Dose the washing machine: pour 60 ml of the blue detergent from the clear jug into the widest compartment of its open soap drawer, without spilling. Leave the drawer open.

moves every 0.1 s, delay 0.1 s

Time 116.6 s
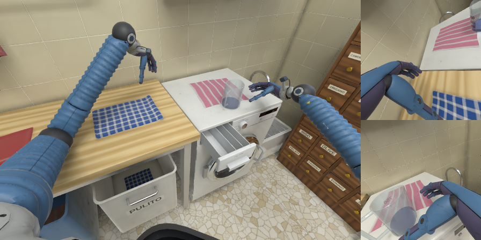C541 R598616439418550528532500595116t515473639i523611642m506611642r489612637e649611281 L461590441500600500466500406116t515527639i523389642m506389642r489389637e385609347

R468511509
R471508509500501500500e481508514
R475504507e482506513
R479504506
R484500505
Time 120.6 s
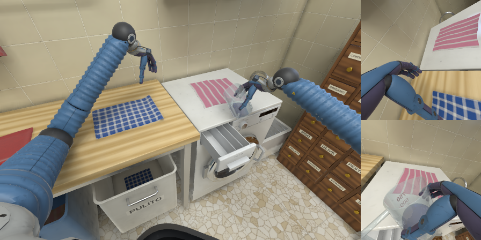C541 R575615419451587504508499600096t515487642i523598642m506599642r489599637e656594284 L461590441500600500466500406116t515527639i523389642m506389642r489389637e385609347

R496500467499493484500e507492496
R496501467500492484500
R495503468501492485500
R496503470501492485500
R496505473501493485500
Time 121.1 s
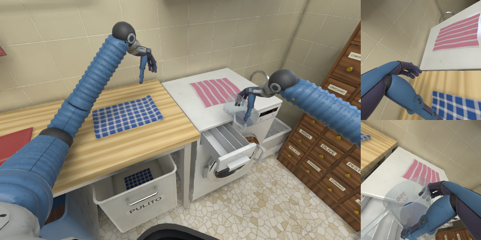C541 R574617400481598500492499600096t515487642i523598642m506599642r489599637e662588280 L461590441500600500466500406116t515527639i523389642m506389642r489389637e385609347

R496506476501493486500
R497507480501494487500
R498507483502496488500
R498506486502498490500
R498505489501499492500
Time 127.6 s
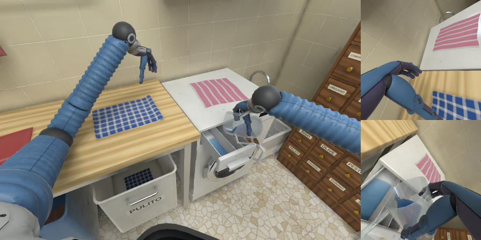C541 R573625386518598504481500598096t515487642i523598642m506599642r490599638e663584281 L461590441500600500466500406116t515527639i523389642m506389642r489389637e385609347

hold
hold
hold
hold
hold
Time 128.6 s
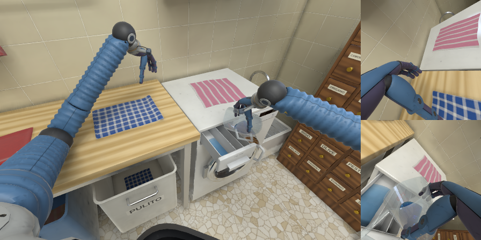C541 R574621389506600501482500598096t515487642i523598642m506599642r490599638e663585280 L461590441500600500466500406116t515527639i523389642m506389642r489389637e385609347

R505488524498508516500
R505489526498508516500
R506490528499508516500
R506492530500508516500
R506494531501508516500
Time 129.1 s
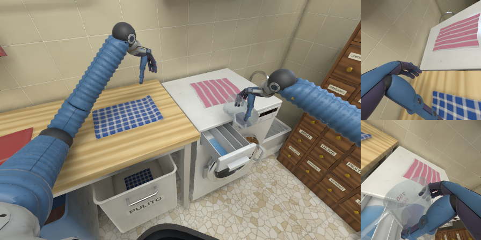C541 R574617401480598498493501600096t515487642i523598642m506599642r489599638e661588282 L461590441500600500466500406116t515527639i523389642m506389642r489389637e385609347

R505495532501508516500
R506497532501508516500
R506498531502508517500
R505500531502508517500
R505502530503508516500
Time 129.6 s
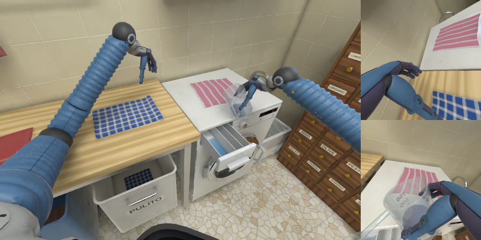C541 R576614421449586505509500600096t514487642i523598642m506599642r489599638e655595286 L461590441500600500466500406116t515527639i523389642m506389642r489389637e385609347

R504503529503508516500
R505505525503508515500t503531503m499489500r501494500
R503505522504507514500
R503505519504507512500
R502506515503506511500
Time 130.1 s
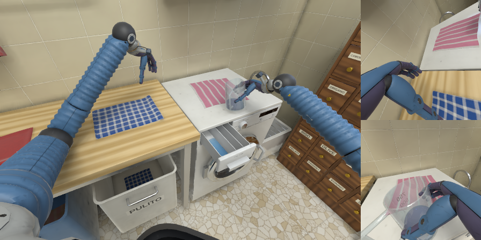C541 R577617437428567517523500597096t515487642i523598642m505599642r490599638e647604289 L461590441500600500466500406116t515527639i523389642m506389642r489389637e385609347

R502505512503505510500
R502506510503505509500
R501506508503504507500
R502507506502503505500
R501507503501502503500e489512502
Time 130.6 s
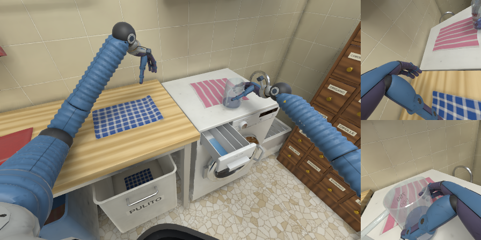C541 R577620445419553526531500595096t515487642i523598642m505598642r490598638e641611289 L461590441500600500466500406116t515527639i523389642m506389642r489389637e385609347

R500505501501501502500e490509503
R500503500
hold
hold
hold
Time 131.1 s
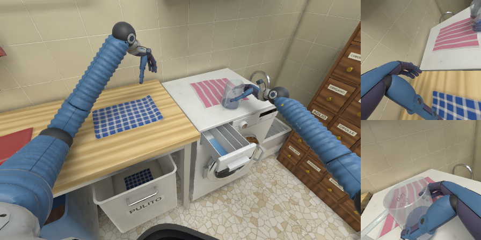C541 R577623446418550529533500594096t515487642i523598642m505598642r490598638e639614289 L461590441500600500466500406116t515527639i523389642m506389642r489389637e385609347

hold
hold
hold
hold
Rt501518503i499489501m500494500r500497500
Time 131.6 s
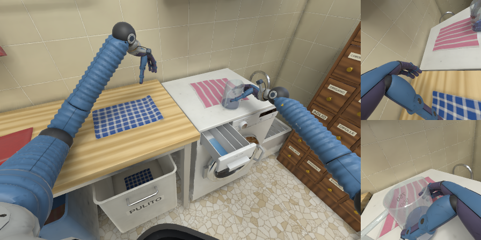C541 R577623446418550529533500594096t515487642i523598642m505598642r490598638e639614289 L461590441500600500466500406116t515527639i523389642m506389642r489389637e385609347

Rt500502500i500499500m500499500r500499500
Rt500499500i500501500m500501500r500501500
hold
Rt500500501i500501500m500501500r500501500
Rt500500501i500501500m500501500r500502500
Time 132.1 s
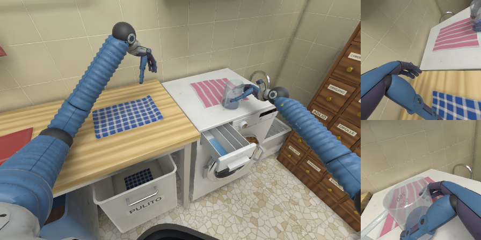C541 R577623446418550529533500594101t515484641i523599642m505600642r490600637e639614289 L461590441500600500466500406116t515527639i523389642m506389642r489389637e385609347

Rt501497500i500504500m500505500r500505500
Rt501493498i500509500m500508500r500508500
Rt501489496i500511500m500509500r500510500
Rt500492497i500507500
Ri500502500
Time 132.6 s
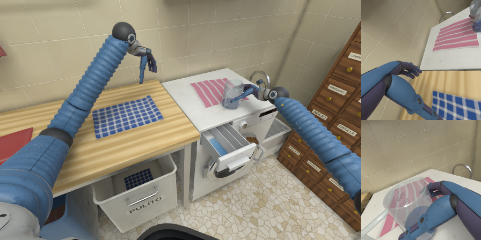C541 R577623446418550528533500594116t516477640i523609642m505608643r489608638e639614289 L461590441500600500466500406116t515527639i523389642m506389642r489389637e385609347

Rt499500500
hold
hold
hold
hold
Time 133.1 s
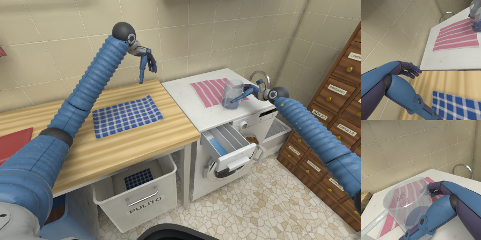C541 R577623446418550528533500594116t515473639i523611642m505610643r489612638e639614289 L461590441500600500466500406116t515527639i523389642m506389642r489389637e385609347

R504498497
R512497495
R522494492
R530489488
R536485486
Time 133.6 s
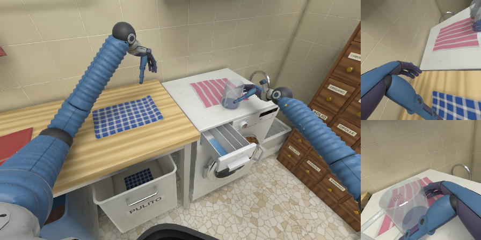C541 R582622445418550529533500594116t515473639i523611642m505610643r489612638e641614287 L461590441500600500466500406116t515527639i523389642m506389642r489389637e385609347

R540480485
R541477485
R539475486
R534476487
R530477489
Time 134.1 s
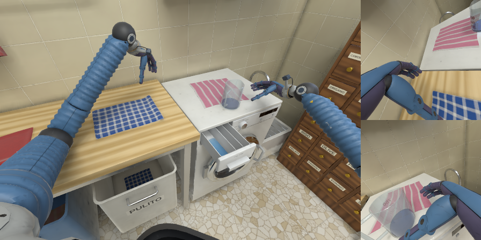C541 R602613438418550529533500594116t515473639i523611642m505610643r489612638e652609280 L461590441500600500466500406116t515527639i523389642m506389642r489389637e385609347

R525480490
R522481492
R515486494
R508492496
hold
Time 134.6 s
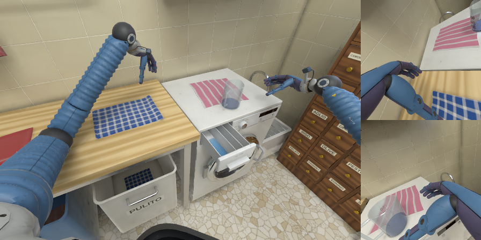C541 R614603434418550529533500594116t515473639i523611642m505611643r489612638e657605276 L461590441500600500466500406116t515527639i523389642m506389642r489389637e385609347

hold
hold
hold
hold
R500499499
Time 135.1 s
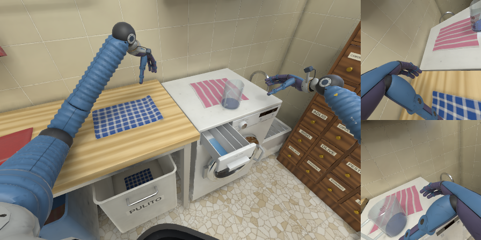C541 R615603434418550529533500594116t515473639i523611642m505611643r489612638e658604276 L461590441500600500466500406116t515527639i523389642m506389642r489389637e385609347

hold
hold
hold
hold
hold
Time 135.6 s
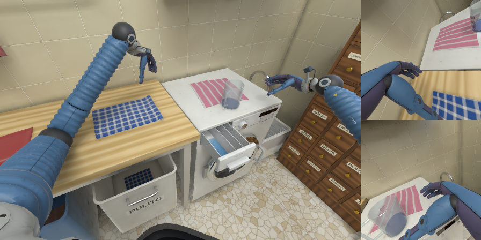C541 R615603434418550528533500594116t515473639i523611642m505611643r489612638e657604276 L460590441500600500466500406116t515527639i523389642m506389642r489389637e385609347

hold
hold
hold
hold
hold
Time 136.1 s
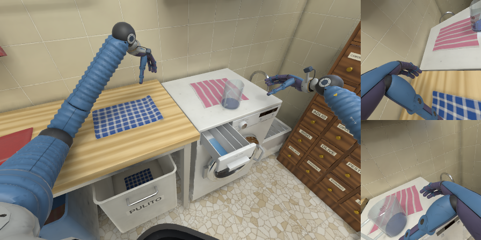C541 R615603434418550528533500594116t515473639i523611642m505611643r489612638e657604276 L460590441500600500466500406116t515527639i523389642m506389642r489389637e385609347

hold
hold
hold
hold
hold
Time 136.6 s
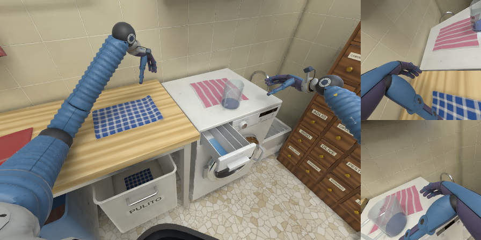C541 R615603434418550528533500594116t515473639i523611642m505611643r489612638e657604276 L460590441500600500466500406116t515527639i523389642m506389642r489389637e385609347

hold
hold
hold
hold
hold
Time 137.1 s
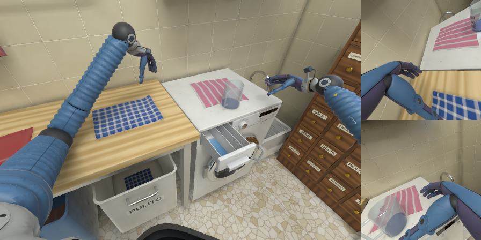C541 R615603434418550528533500594116t515473639i523611642m505611643r489612638e657604276 L460590441500600500466500406116t515527639i523389642m506389642r489389637e385609347

hold
hold
hold
hold
hold
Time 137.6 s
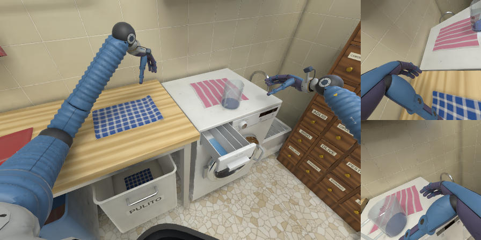C541 R615603434418550528533500594116t515473639i523611642m505611643r489612638e657604276 L460590441500600500466500406116t515527639i523389642m506389642r489389637e385609347

hold
hold
hold
hold
hold
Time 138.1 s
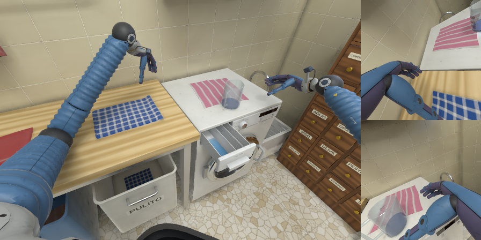C541 R615603434418550528533500594116t515473639i523611642m505611643r489612638e657604276 L460590441500600500466500406116t515527639i523389642m506389642r489389637e385609347

hold
hold
hold
hold
hold
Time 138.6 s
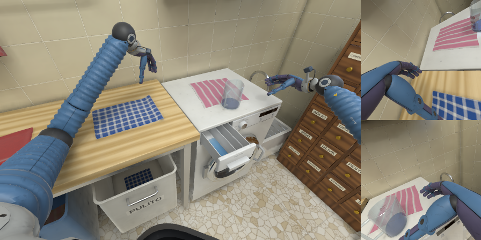C541 R615603434418550528533500594116t515473639i523611642m505611643r489612638e657604276 L460590441500600500466500406116t515527639i523389642m506389642r489389637e385609347

hold
hold
hold
hold
hold
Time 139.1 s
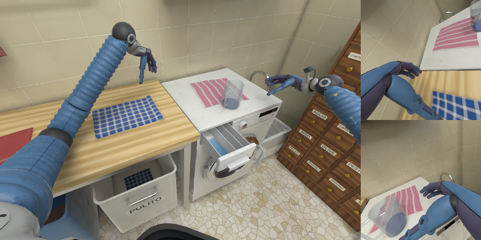C541 R615603434418550528533500594116t515473639i523611642m505611643r489612638e657604276 L460590441500600500466500406116t515527639i523389642m506389642r489389637e385609347

hold
hold
hold
hold
hold
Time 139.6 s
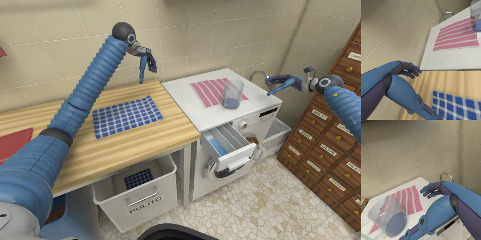C541 R615603434418550528533500594116t515473639i523611642m505611643r489612638e657604276 L460590441500600500466500406116t515527639i523389642m506389642r489389637e385609347

hold
hold
hold
hold
hold
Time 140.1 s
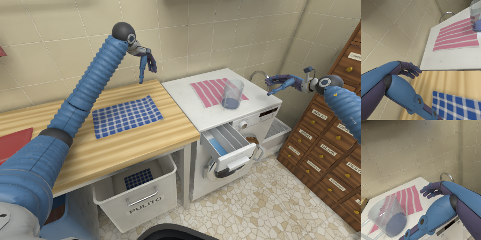C541 R615603434418550528533500594116t515473639i523611642m505611643r489612638e657604276 L460590441500600500466500406116t515527639i523389642m506389642r489389637e385609347

hold
hold
hold
hold
hold
